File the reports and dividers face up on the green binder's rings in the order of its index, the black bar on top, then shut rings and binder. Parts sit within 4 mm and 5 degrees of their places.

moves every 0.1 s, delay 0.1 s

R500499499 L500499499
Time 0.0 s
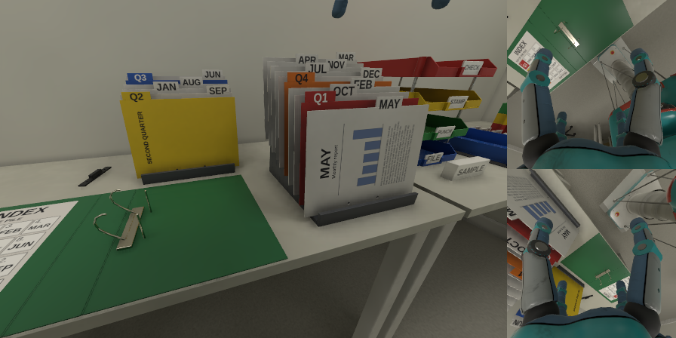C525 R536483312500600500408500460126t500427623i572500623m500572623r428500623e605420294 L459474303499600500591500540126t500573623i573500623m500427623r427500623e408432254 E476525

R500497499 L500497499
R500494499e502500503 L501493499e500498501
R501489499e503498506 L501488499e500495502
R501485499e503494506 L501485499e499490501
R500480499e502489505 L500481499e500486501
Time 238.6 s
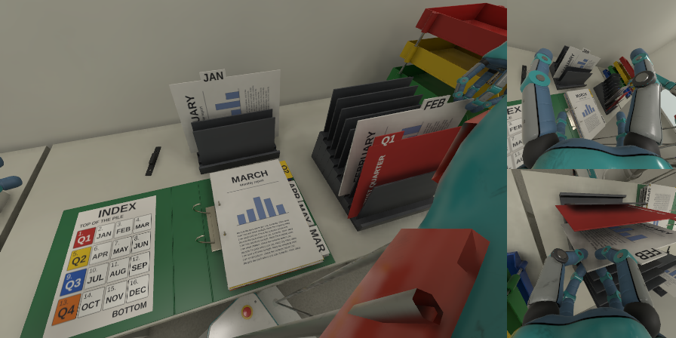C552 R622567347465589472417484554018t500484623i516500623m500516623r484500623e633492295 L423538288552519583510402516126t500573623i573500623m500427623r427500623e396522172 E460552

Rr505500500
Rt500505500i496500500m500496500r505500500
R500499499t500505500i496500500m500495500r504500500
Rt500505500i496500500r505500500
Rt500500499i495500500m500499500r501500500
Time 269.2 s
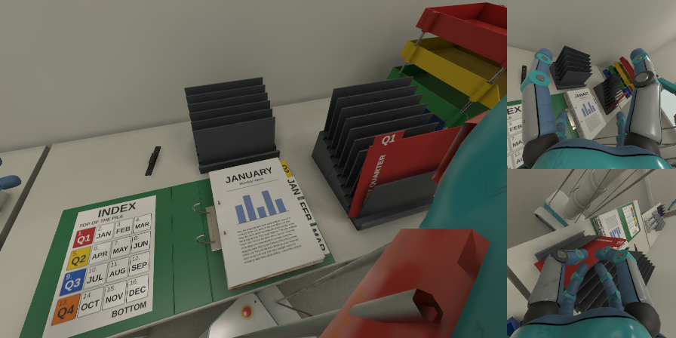C552 R621548325441570459434488574019t500484623i516500623m500516623r484500623e640484280 L423538288552519583511402516126t500573623i573500623m500427623r427500623e396522172 E460552

R518509529513489491500e494497522
R517513527512490490500
R514516524511491491500
R510518517509492493500
R507517511507494494500
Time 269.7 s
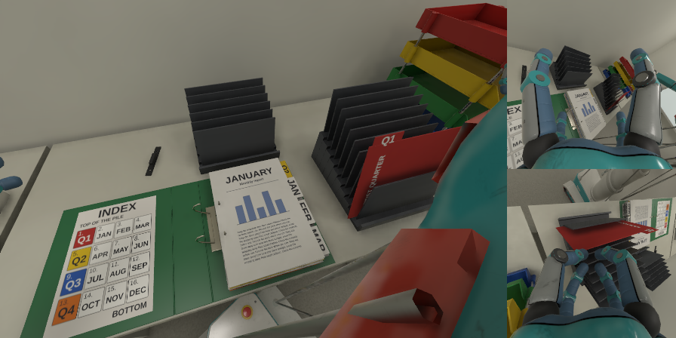C552 R630556339461586467419485557019t500484623i516500623m500516623r484500623e637485290 L423538288552519583510402516126t500573623i573500623m500427623r427500623e396522172 E460552

R503513505504497496500
R500508501502498498500
hold
R500500500
hold
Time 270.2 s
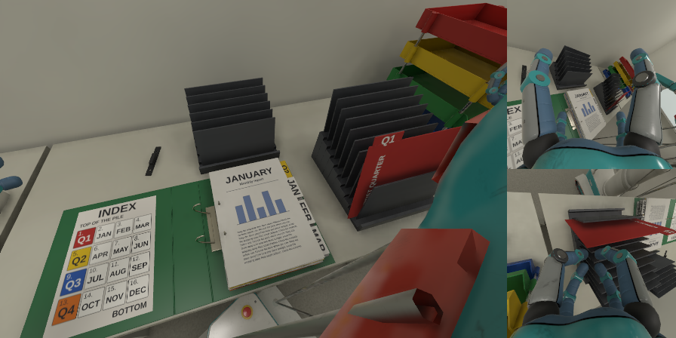C552 R631561341465588469417486554019t500484623i516500623m500516623r484500623e636487291 L423538288552519583510402516126t500573623i573500623m500427623r427500623e396522172 E460552

hold
R498503498
R496507496
R493512494
R492515493500501500500
R492516493
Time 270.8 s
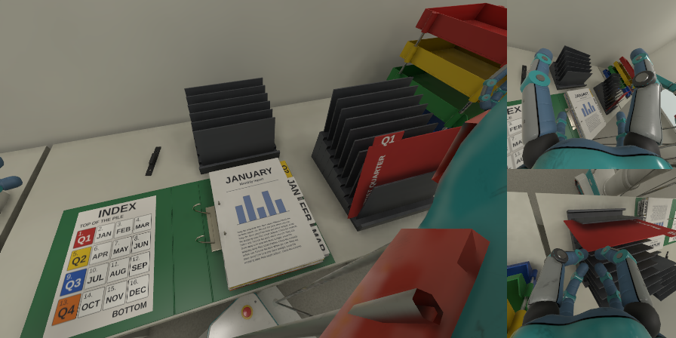C552 R628566339465588469417486554019t500484623i516500623m500516623r484500623e636490289 L423538288552519583510402516126t500573623i573500623m500427623r427500623e396522172 E460552

R493515493
R496513494
R498510495
R500506497
R500504498
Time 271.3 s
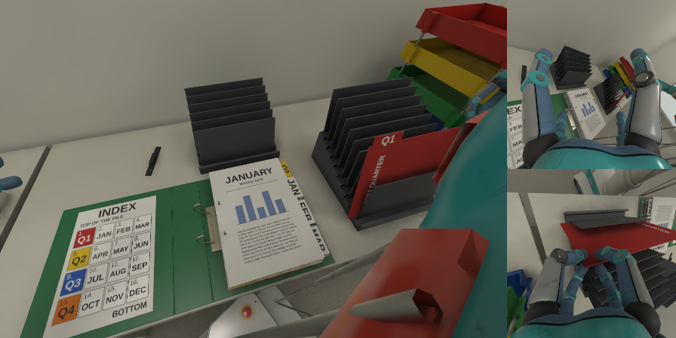C552 R626573336465588469417486554019t500484623i516500623m500516623r484500623e635493287 L423538288552519583510402516126t500573623i573500623m500427623r427500623e396522172 E460552

hold
hold
Rt500503500i496500500m500497500r503500500
Rt500504500m500496500r504500500
Ri495500500r504500500
Rt500504500i495500500m500496500r505500500
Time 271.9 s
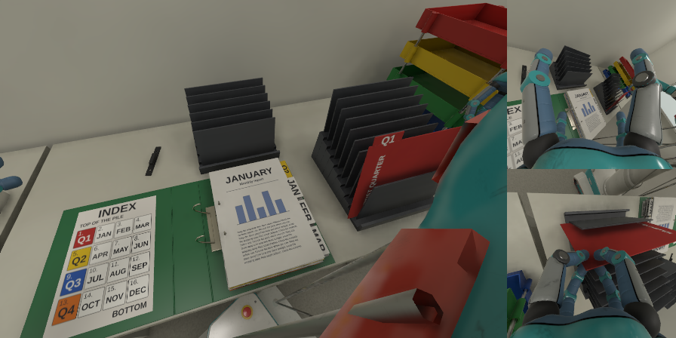C552 R626573336465588469417486554012t500487623i512500623m500513623r487500623e635494287 L423538288552519583510402516126t500573623i573500623m500427623r427500623e396522172 E460552

Rt500504500i495500500m500496500r505500500
Rt500504500i495500500m500496500r505500500
Rt500504500i495500500m500495500r505500500
Rt500501500i498500499m500499499r502500499
Rt500512492i481500487m500482488r519500487
Rt500523482i467500470m500468472r533500471
Rt500529474i461500457m500462460r539500458
Rt500527476i462500459m500464463r537500461
